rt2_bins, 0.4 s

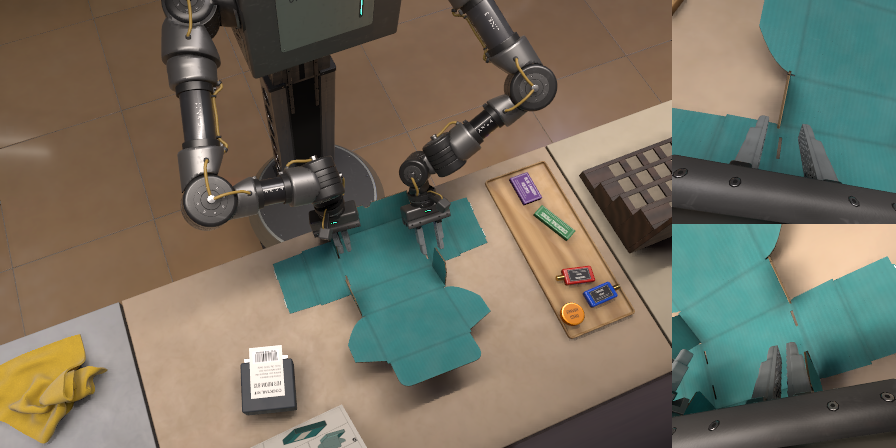R 489 -104 965, 45 9 -89, -20 -96 -20, 8. L 556 109 916, 72 -5 -69, -6 -100 1, 35. Base. Camera 933 -322 2251, -36 16 -92, 39 92 1

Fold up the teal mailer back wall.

0 96 155 133 197 151 57 211 141 128 136 133 186 129 155 128 128 128
